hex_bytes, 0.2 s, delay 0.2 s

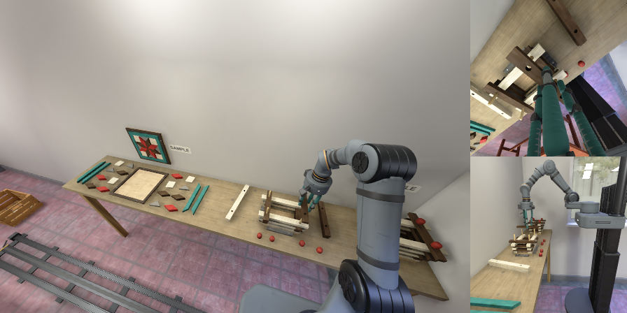R 356 685 452, 0 100 0, 96 0 -27, 40. Base. Camera 869, 0 64 77, 100 0 0

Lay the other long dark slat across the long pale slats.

8037F8864800800800C1B800800800
